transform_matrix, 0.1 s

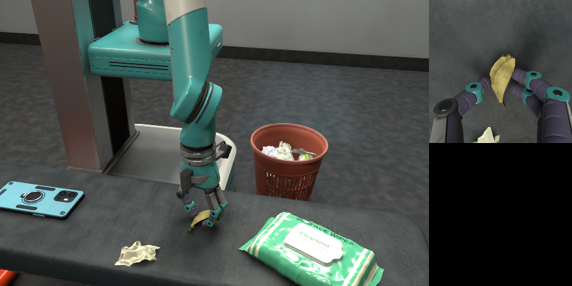R 251 -404 405, 2 -1 -100, 93 -37 2, 21, tips 0 -18 122, 10 19 123, -10 16 123. Camera 388 -926 876, -18 84 -51, 98 21 0
matrix: 0.366 0.931 0.021 0.251 0.931 -0.365 -0.008 -0.404 0.000 0.022 -1.000 0.405; gripper: 0.021; thumb: 0.000 -0.018 0.122; index: 0.010 0.019 0.123; middle: -0.010 0.016 0.123

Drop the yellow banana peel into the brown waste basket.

matrix: 0.365 0.931 0.021 0.251 0.931 -0.365 -0.008 -0.404 0.000 0.022 -1.000 0.403; gripper: 0.012; thumb: 0.000 -0.013 0.122; index: 0.010 0.015 0.123; middle: -0.010 0.011 0.123
